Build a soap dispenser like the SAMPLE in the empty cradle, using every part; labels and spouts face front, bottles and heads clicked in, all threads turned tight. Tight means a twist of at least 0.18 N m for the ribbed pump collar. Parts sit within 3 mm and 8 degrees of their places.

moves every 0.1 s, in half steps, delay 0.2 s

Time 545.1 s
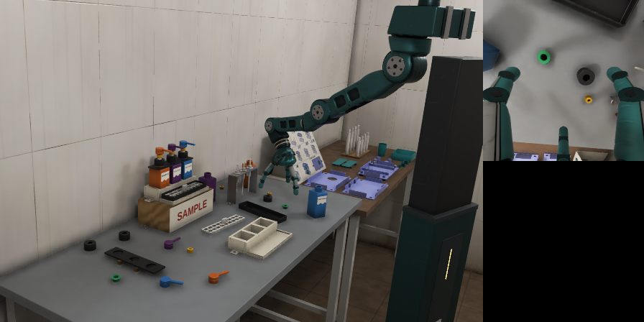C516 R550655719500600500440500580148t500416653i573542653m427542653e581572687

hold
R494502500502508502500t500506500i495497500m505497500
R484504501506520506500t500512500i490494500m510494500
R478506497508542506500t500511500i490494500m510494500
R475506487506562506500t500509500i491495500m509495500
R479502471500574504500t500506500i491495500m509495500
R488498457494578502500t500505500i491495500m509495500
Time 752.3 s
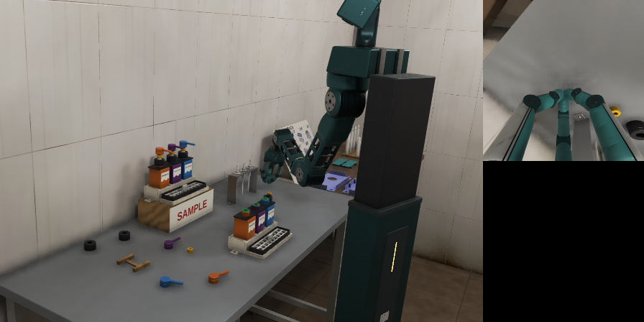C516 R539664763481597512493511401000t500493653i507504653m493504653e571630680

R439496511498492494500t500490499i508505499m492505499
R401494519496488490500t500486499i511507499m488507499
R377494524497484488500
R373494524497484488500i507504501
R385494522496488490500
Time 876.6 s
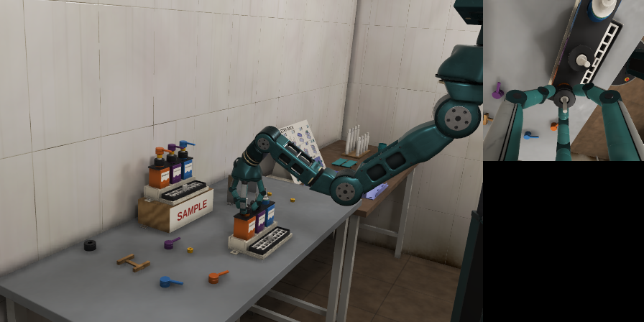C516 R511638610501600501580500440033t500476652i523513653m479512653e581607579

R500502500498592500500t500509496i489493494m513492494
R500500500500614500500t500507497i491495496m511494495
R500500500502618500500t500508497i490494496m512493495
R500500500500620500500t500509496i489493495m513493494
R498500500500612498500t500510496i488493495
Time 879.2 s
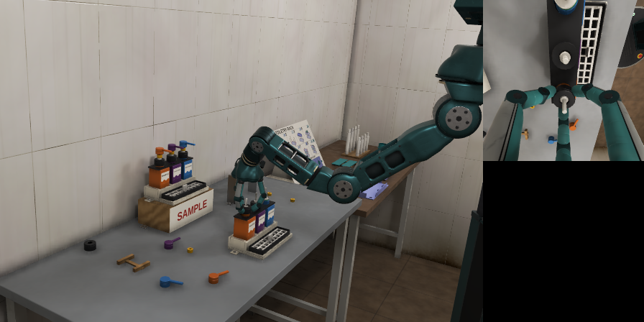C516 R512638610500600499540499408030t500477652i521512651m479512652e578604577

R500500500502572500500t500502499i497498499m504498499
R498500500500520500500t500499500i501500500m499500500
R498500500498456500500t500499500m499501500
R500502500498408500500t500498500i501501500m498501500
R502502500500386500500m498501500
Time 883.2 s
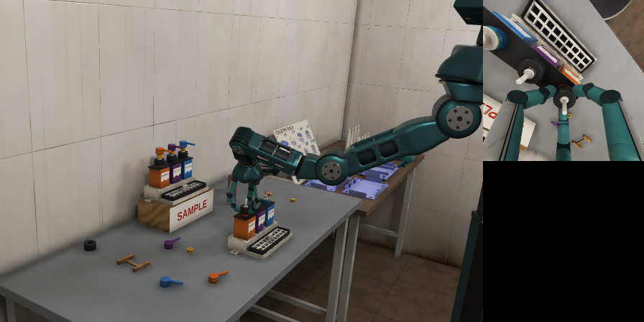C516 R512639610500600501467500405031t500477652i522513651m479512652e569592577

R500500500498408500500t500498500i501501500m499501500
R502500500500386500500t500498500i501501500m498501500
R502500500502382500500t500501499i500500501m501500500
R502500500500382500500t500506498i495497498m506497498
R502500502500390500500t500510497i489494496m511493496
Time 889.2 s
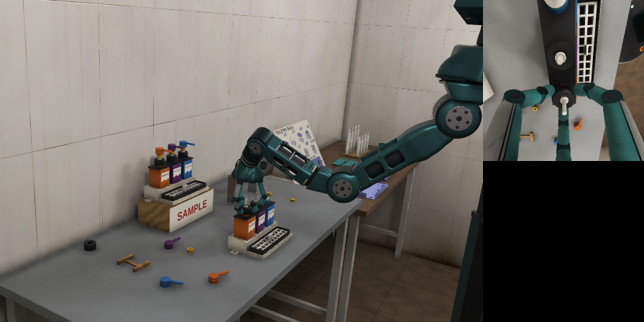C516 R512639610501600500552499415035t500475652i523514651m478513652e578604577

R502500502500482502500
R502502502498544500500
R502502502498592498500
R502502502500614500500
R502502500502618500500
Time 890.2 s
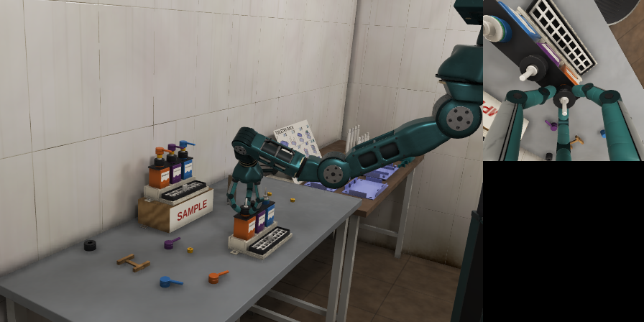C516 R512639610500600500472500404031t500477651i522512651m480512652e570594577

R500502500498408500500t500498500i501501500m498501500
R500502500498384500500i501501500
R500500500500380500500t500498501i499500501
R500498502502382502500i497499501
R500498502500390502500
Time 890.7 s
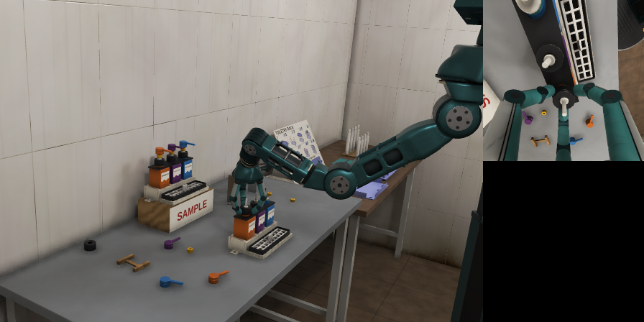C516 R512639610501600499533499406036t500475652i523513652m477513652e576602577

R500498502500430502500i496498500
R500500502500480502500i498499500
R500502500500544500500t500505499i495497498m505497499
R500502498500592500500t500509497i490494495m510494496
R498500498500614500500t500511496i486492493m514492494
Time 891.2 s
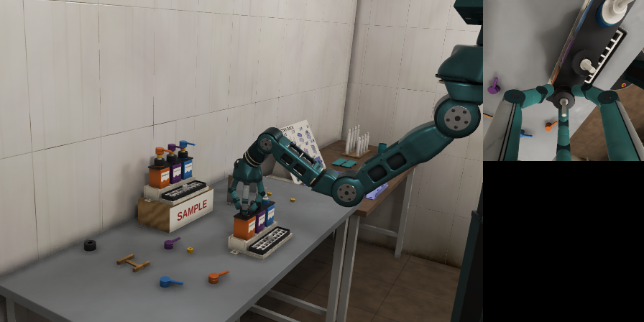C516 R512639611500600500579500439036t500473653i521512653m476514652e583608580

R498500498500620500500
R496498500500620500500
R496498500502612500500t500506497i490494495m510495496
R496498502502572500500t500502499i497498499m503498499
R496498502502522500500t500499500i501500500m499500500
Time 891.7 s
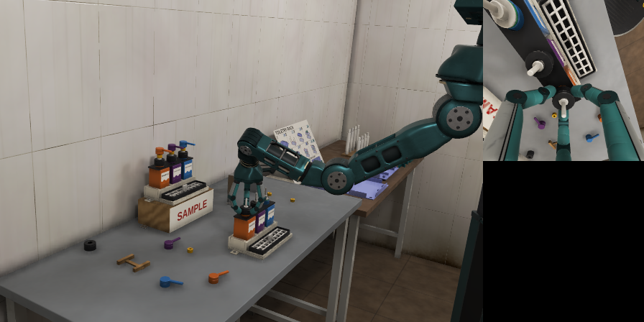C516 R512640610500600499488499401031t500477652i520511652m478513652e573599577

R496498502500460500500t500499500m499501500
R498498500500408500500t500498500i501500500m498501500
R500500500500386500500t500498500i500500499m498501500
R502500502500382500500t500499501m501499501
R502500502500382500500t500498501m503498501
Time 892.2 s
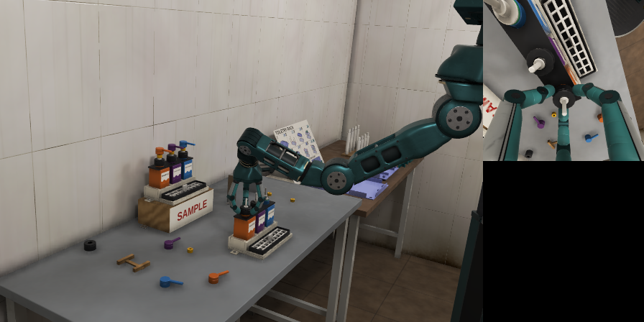C516 R511639610500600500511500401036t500475652i523513653m477513652e573599577

R500500502502390502500i501500501
R500500502502430502500i501501501m505497500
R502500502500482500500t500503499i498499499m503498498
R502502500498544498500t500507498i492495497m509495496
R502502500498592500500t500511496i487493494m514492493
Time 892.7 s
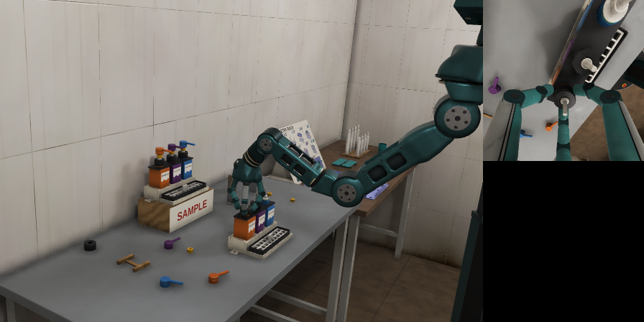C516 R511639610500600501582501443037t500473653i524514653m478513653e583608579

R500500500500614500500t500510496i488493494m514492493
R500500500500618500500
R498500500502618500500t500508497i489494495
R500498502502610500500
R500498502502570498500
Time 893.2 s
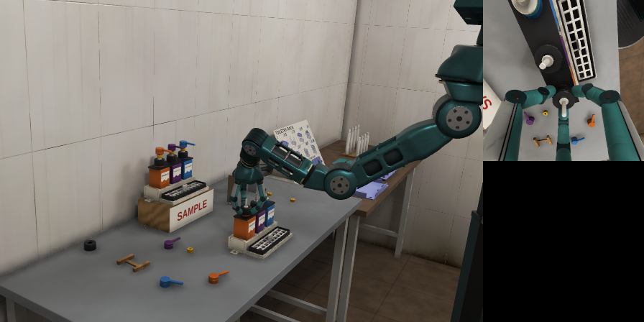C516 R512640610500600499509499400030t500477651i521512651m480512652e576602577

hold
R500498502500504500500
hold
hold
Rt500506498i491495497m510494496
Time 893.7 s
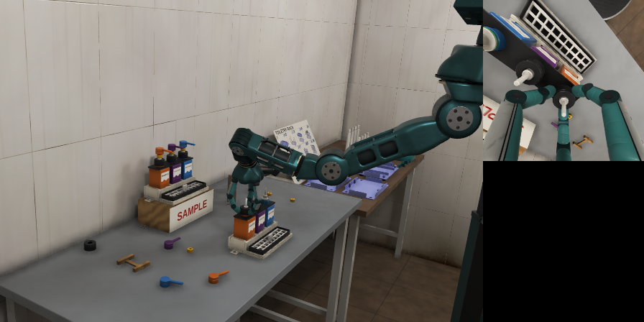C516 R512640610500600501467501406031t500477651i521512651m480512652e569592577

R500498502498492500500t500502499i497498499m503498499
R500498502498452500500t500499500i501500500m499500500
R500500500498408500500t500499500m499501500
R500500500500384502500t500498500i501501500m498501500
R502500500500380502500t500499500i499500500m502499499
R502500500500382500500t500504499i494496498m508495497
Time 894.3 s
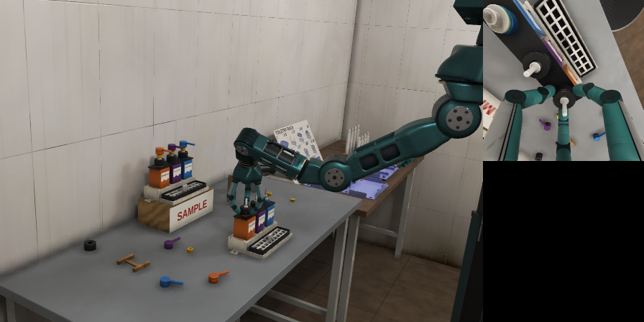C516 R512640610501600500500500400034t500476652i523513652m478513652e573598577

R500500502500390500500t500509497i488493495m513492494
R500500502500428502500t500510497i488493495m514492494
R500500502500480502500m514492494
R502500500500544502500
R502500500498594500500
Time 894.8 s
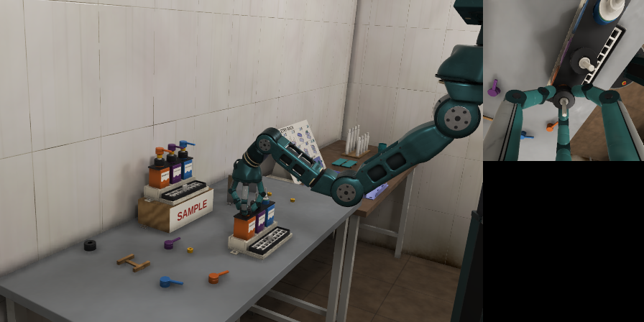C516 R512639610501600501582500442031t500477651i521512651m479512652e583608580

R500502500498614500500
R500502500500618500500
R500500500502618498500
R498500502500610498500t500506498i492495497m510494496
R500500502500572500500t500502499i497498499m504498499
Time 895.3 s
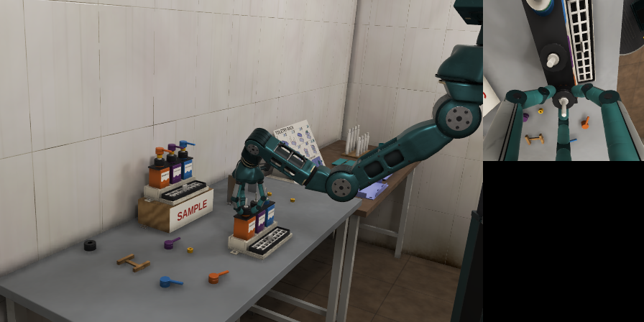C516 R512640610499600499520500402031t500477652i520512651m479512652e576602577

R500500502502520500500t500499500i501500500m499500500
R500500500500456500500t500498500m499501500
R500502500498406500500t500498500i501501500m499501500
R500502500500384500500t500498500m498501500
R500500500500382500500t500501501i499499501m501500500
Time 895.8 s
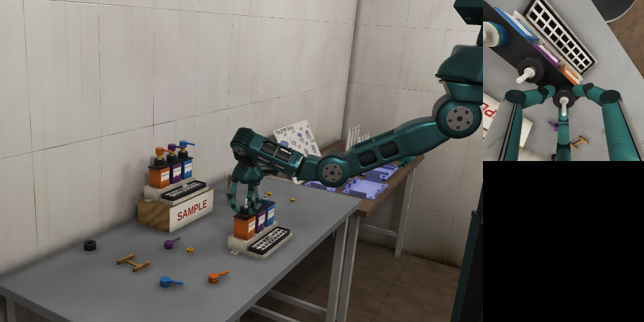C516 R512639610500600500480500402034t500475652i522513652m478513652e571595577

R500500500500382502500t500503501i497498501m501500500
R500500502500388502500
R500498502500428502500t500501500i496497500
R500498500500482502500t500504498i495497498m506497498
R500500500500544500500t500508496i491495495m511493495
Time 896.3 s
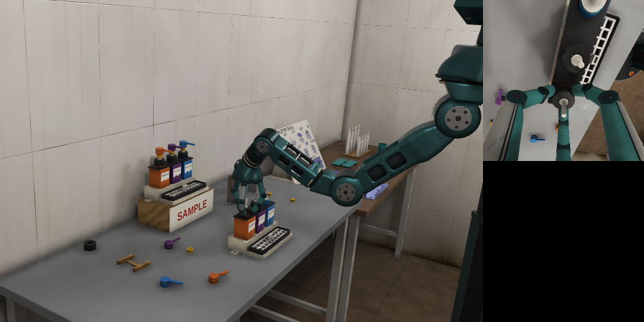C516 R512640610501600500576500435034t500475653i521512653m477513653e582608579

R500500498500592500500t500510496i489494494m514492494
R498500498500614500500t500510496i489494494m514492494
R498500500500618500500t500510496i488493494m514491493
R498498500500620500500m514492494
R498498500502612500500t500508497i490495496m510494496
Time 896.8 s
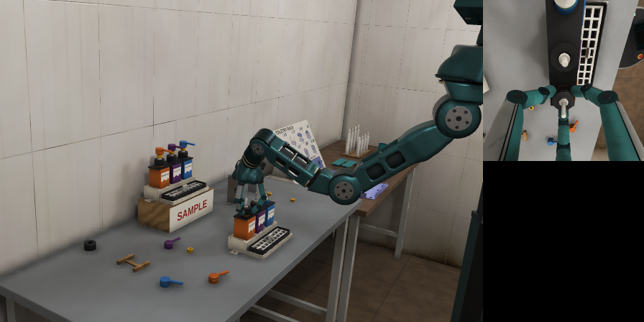C516 R512640610500600500541500409030t500477652i520511652m478513652e578605577

R498498502502572500500t500502499i497498499m504498499
R498498502502520500500t500499500i501500500m499500500
R498498502500458500500t500498500i501501500m499501500
R498500500500408498500t500498500i501501500m498501500
R500500500500386498500t500498500i501501499m498501500
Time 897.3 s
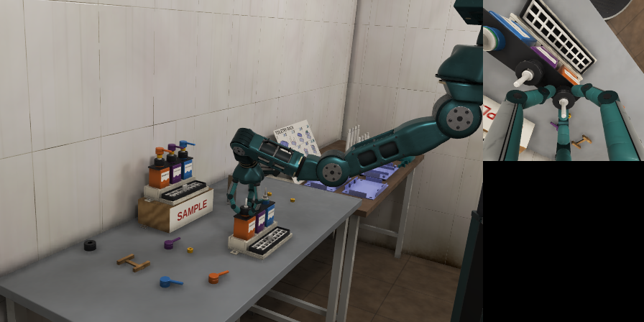C516 R512640610500600500469500405032t500476652i521512653m478513652e570593577

R502500500500380500500t500502500i499500500m502499500
R502500502500380500500t500504500m504498500
R502500502500390500500i501500500
R500500502500430502500t500501500i499499500m501499500
R500502500500482502500t500504498i494496497m507496496
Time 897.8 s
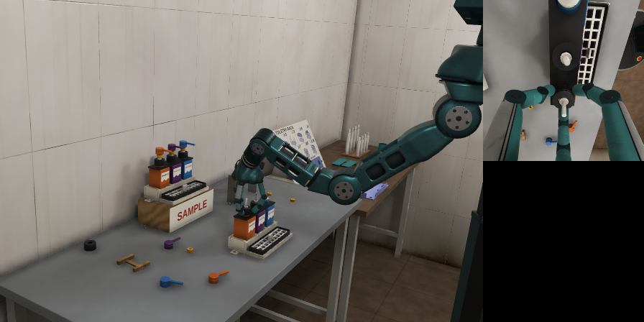C516 R512640610501600500562500421034t500475652i522513653m478513653e581607578

R502502500498544500500t500507497i488493495m513493494
R502502500498592498500t500510496i486492494m515491493
R502500500500614500500t500508496i489494495m512493494
R500500498500618500500t500509496i488493495m514492494
R500500498500618500500
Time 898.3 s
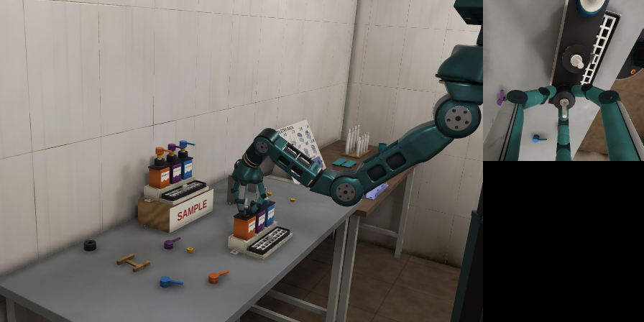C516 R512640610500600500559499419031t500478652i520512652m478513652e580606578

R500500500502610500500m513492494
R500498500502570498500
R498498500
R498500500500504500500t500506497i490494495m511493495
Rt500505498i492495496m509495496
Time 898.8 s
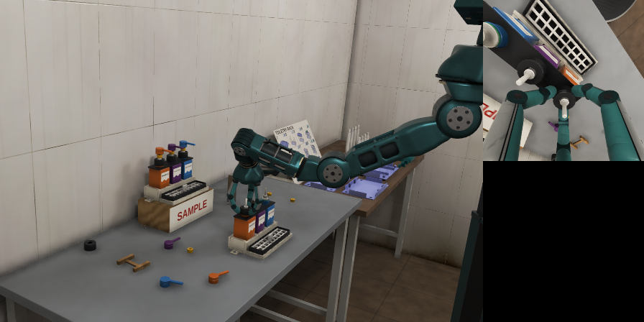C516 R512640610500600500469500405030t500478651i521512652m479512652e570593577

Rt500506498i490494496m510494496
Rt500505498i491495496m509494496
hold
Rt500503499i496497498m504497498
R500500500500502500500t500501500i499500500m500500501
R498500500500476500500t500499500i501500500m499500500
R498500500498428500500t500498500i501501500m499501500
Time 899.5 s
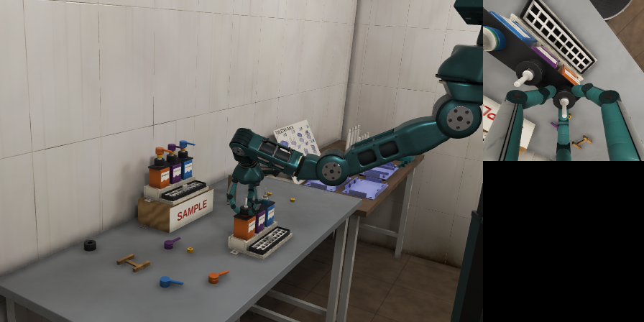C516 R512640610500600500468500405031t500478651i521512652m478512652e569592577

R500500500500394500500t500498500i501501500m498501500
R502500500500384500500m498501500
R502500500500382500500m504498500
R502502502500382500500t500499500
R502502502502408502500
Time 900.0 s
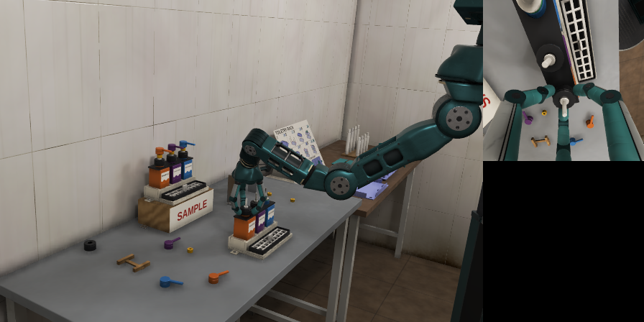C516 R512640610500600500533499406036t500475652i523513652m476514653e577603577

R500500502500454502500t500501500i498499500m502499499
R504502502498514500500t500505498i493496497m508496496
R504502502498572498500t500509497i488493495m513493494
R502500500500606498500t500510496i487493494m515492493
R500500500502616500500
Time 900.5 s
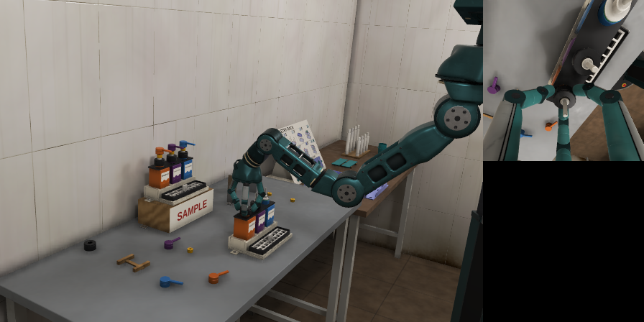C516 R511640610500600500579500438033t500476652i522513652m478513653e583608579

R500500500502618500500t500508497i489494495
R500500500500618500500
R500498502500592500500t500504499i494497498m507496497
R500498502502548498500t500500499i499500500m500500501
R500498500500488500500t500499500i501500500m499500500
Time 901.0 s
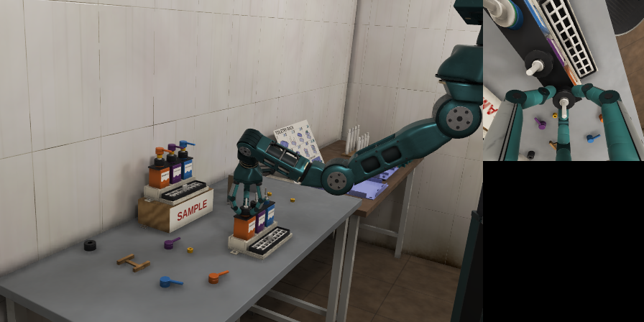C516 R512640610500600500487499401030t500477651i521512651m479512652e572597577

R498500500500428500500t500498500i501501500m499501500
R500500500500392500500t500498500m499501499
R502500500500382500500
R502500500500380500500t500501500i496498499m505497498
R500500502500382500500t500506499i491495497m511494496
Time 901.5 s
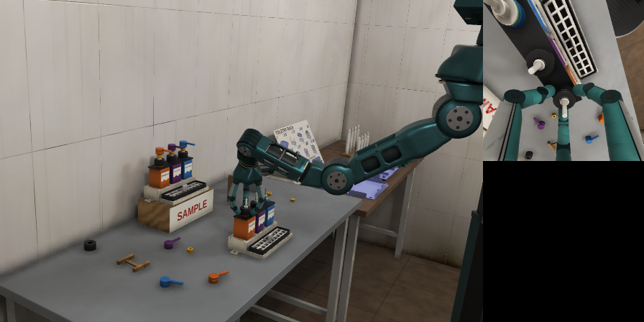C516 R512640610500600500511500401035t500475651i523513652m477513652e575600577

R500500502500408502500t500510497i487493495m515491494
R500500502500454502500
R500500502500506502500
R500500502498554500500
R500500502498582500500
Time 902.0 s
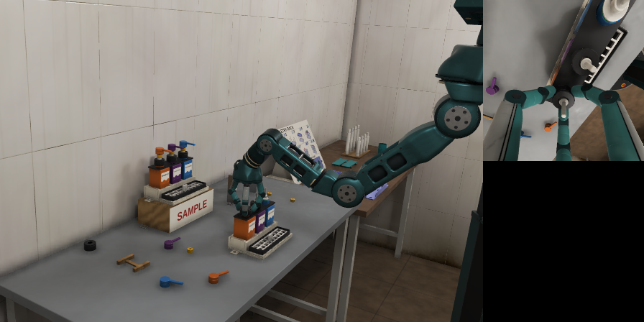C516 R512640610500600501583500444031t500476651i520512651m479512652e583609580

R500500502500590500500t500507497i491495496m512493495
R500500502502590500500t500508497i490494495m514492494
R500500502502590500500
R500500502502570500500
R500500502500534498500
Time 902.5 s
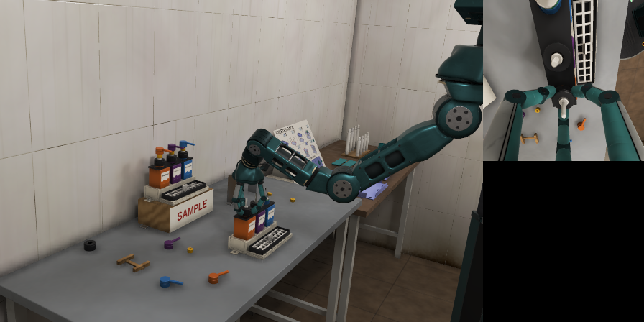C516 R512640610500600500529500404031t500477651i520512651m479512652e577604577

hold
R500500502500500500500
hold
hold
R500500502498534500500t500509496i487493494m516491492
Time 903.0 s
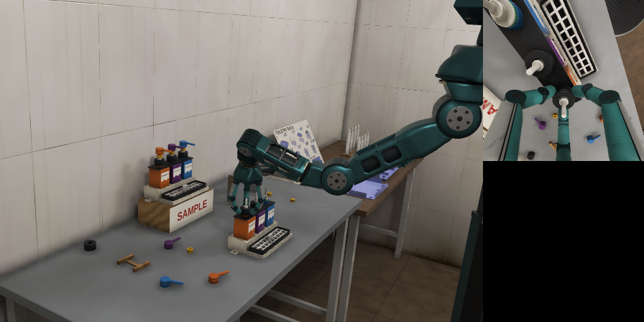C516 R512640610500600500498500400031t500477651i520512651m479512652e573599576

R500500502498564500500t500507497i490494496m512493495
R500500502500550500500t500502499i497498499m504498499
R500498502500512500500t500499500i501500500m499500500
R500500502500456500500t500498500i501501500m499501500
R500500500500406500500t500498500i501501500m498501500
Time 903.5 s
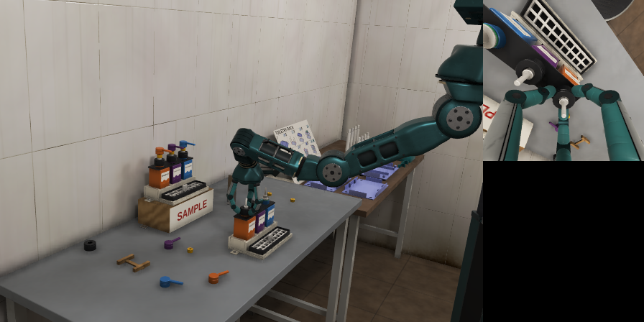C516 R512640610500600500468500405031t500477651i521512651m479512652e569593577

R502500500500384498500
R502500500500382500500t500500501i501501500m502499500
R500502500500382500500t500502501i501501501m504498500
R500502500500390500500m500500501
R500500502500430502500t500504501m499500500
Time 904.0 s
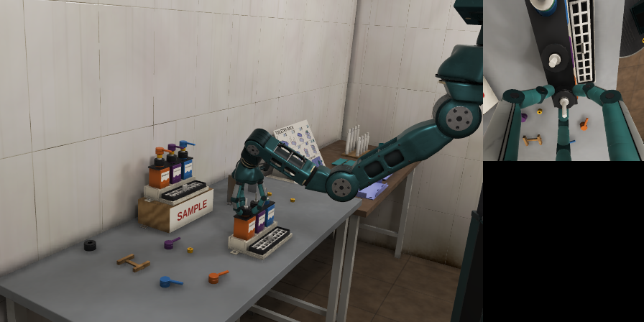C516 R512640610500600500543500410036t500474651i523513652m477513652e579605577

R502500502500480502500t500504500
R502502500498532500500t500505500
R502502498498570500500t500502499i496498499m506496498
R500500498500586500500t500506497i491495497m512493496
R500500498500590500500t500511495i486492494m516491493
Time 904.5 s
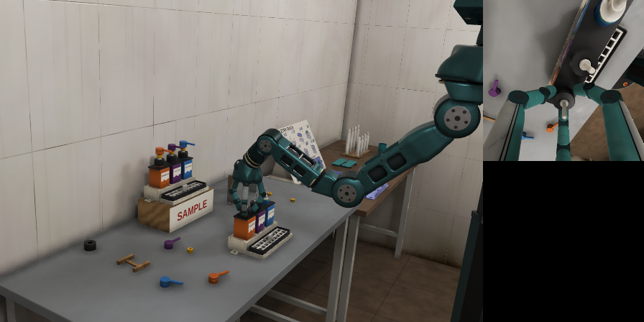C516 R512640611500600500576500435035t500478653i524514653m476514653e582608579

R502500500500590500500t500514493i485491492m516490492
R500498500500584500500t500513494
R500498500500552500500i486492493
R500496500502518500500
Rt500510496i489493495m513492494
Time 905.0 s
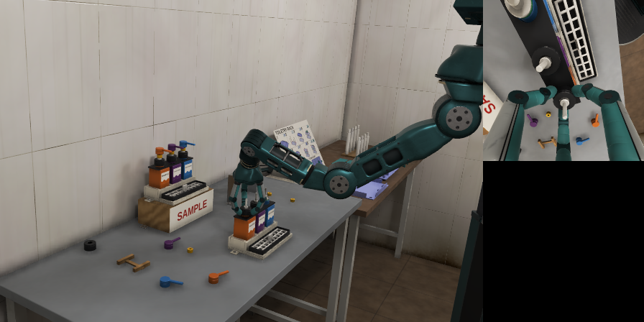C516 R512640611500600500506500400030t500479652i521512651m479512652e575600577

Rt500508496i491494496m510493495
Ri491494496m510493495
R500498500t500508497i491493496
R500498500498520500500t500511495i488491494m514491493
R500498500498552500500t500512495i487491493m515490493
R500498500500558500500i487490493m515490493
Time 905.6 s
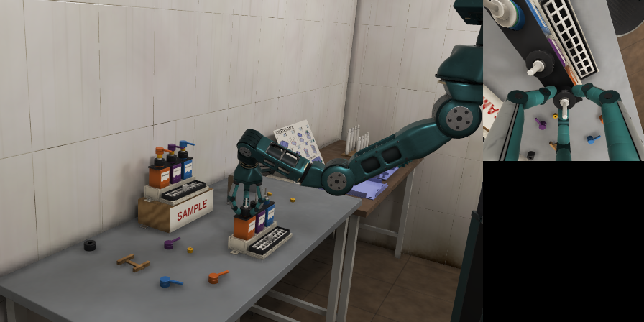C516 R512640611500600501498501400030t500478652i521512652m479512652e574599576

R500498500502532500500i487490493m515490493
Rt500514494i484489492m517489491
Rt500516493i482487490m519488490
Rt500514494i484488492m517489491
Rt500507497i492494496m509494496
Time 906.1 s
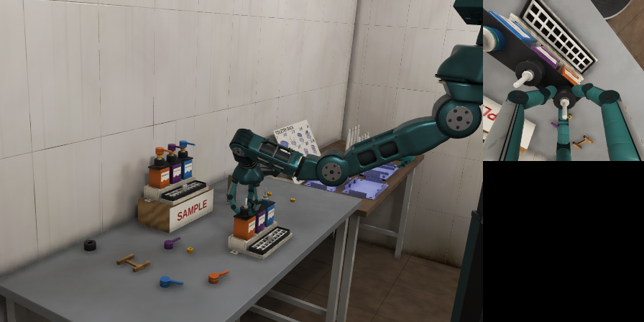C516 R512640610500600501467500406030t500479652i521512652m479512652e569593577

R500496500500502500500t500499500i499500500m500500501
Rt500499500i501500500m499500500
Rt500498500i501501500m499501500
R500500500500474500500i501501499m498501499
R500500500498428500500t500497499i502501499m498501499
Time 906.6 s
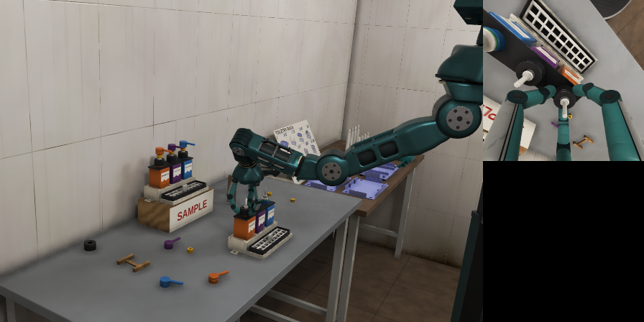C516 R512640611500600501467500406033t500477652i523513652m478513653e569593577

R502502500498394498500t500498500
R502502500500382500500
R502500500502382500500t500503501i498499501m503498501
R502500502502382500500
R500500502500408502500t500504500
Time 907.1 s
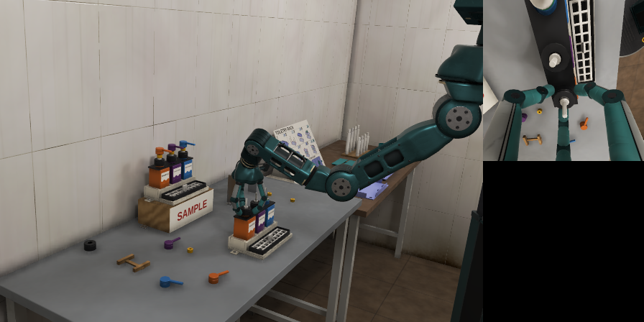C516 R512640610500600500543499410038t500474652i525514651m476514652e577603577

R500502502500454502500t500499500i496498501m501500500
R504502500500508500500t500499500i496498500
R504502500498554498500i498499500
R502502500498580500500t500506498i495497497m509495496
R500500500500588500500t500512495i489494494m515491493
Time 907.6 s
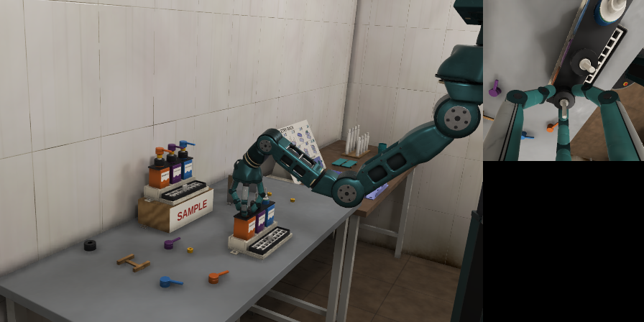C516 R512640610500600501576500435034t500476653i521512653m477514653e583609579

R498498500502590500500t500515494i485491492m520489491
R498498500502590500500
R498498502500570500500
R498498502500534500500
hold
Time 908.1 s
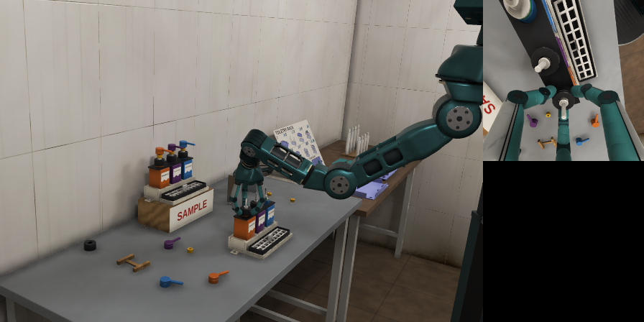C516 R512640610500600500507500400030t500478652i520511652m478512652e576602576

hold
R498498502500536500500t500515493i483490491m521488489
R498498502500564500500t500518492i480489489m524487487
R498498502500550500500i480488489m524486487
R498496502500520500500
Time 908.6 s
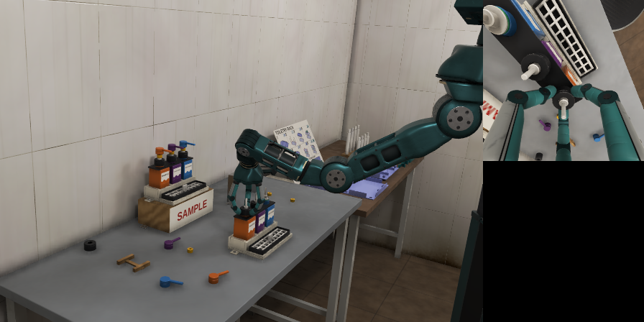C516 R512640610500600500482500402030t500478652i519511651m478512652e572597577

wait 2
Rt500509496i489494495m513493494
Rt500499500i499500500m501500500
Ri501500500m499500500
R500498502t500498500i501501500m499501500
Rt500498500i501500500m499501500
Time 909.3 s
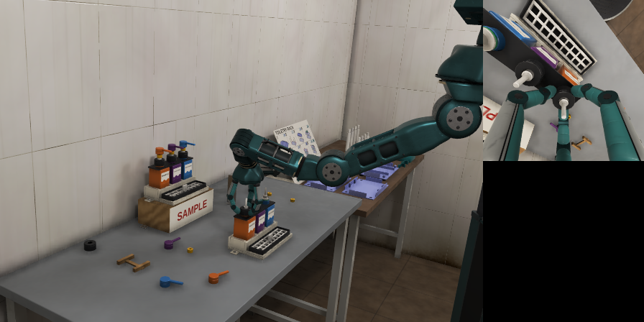C516 R512640610500600500468501405031t500477652i520512652m478513653e569593577

Rt500497500i501501499m498501500
Rt500494500i505503499m495503499
Rt500494500i506503499m496502499
Ri504502500
R500500500i501501501
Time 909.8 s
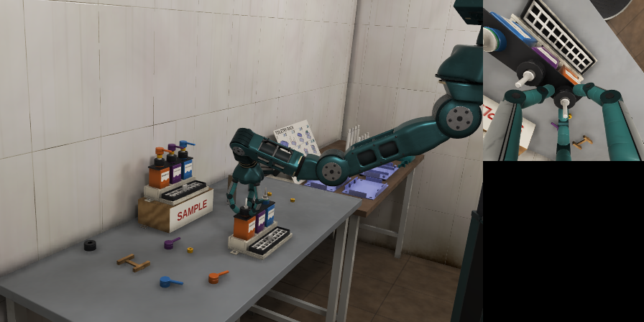C516 R512640611500600500467500405039t500473652i524514652m475514653e569593577

hold
hold
R500500500500466500500m501500500
R500500500500430500500t500502500i498499500m502499500
R502502498500416500500i497498499
R500500500500422500500t500507498i491495497m508495498
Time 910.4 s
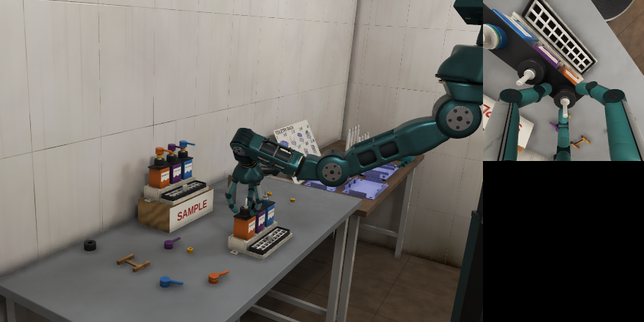C516 R512640611500600500476500403046t500469652i527516653m472516652e570594577

R500500502500450500500t500504500i496498500m503498500
Rt500504501i497499501m503498501
Rt500502501i503502501m498501501
Rt500504500
Rt500505500
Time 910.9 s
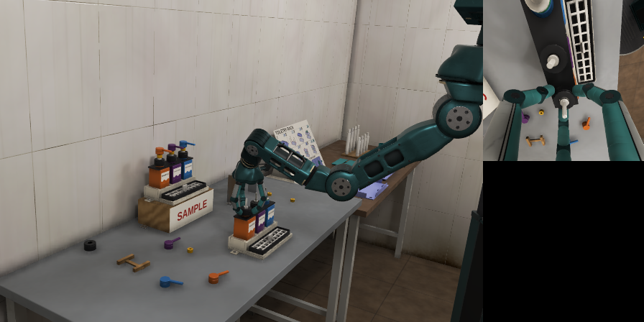C516 R512640611500600500529500404035t500475652i522513652m477514652e577603577

Rt500505500
Rt500503499i496498499m505497499
Rt500508496i487493495m513493495
Rt500514493i480489491m520488491
R502498498500504500500t500511495i487493495m514492494
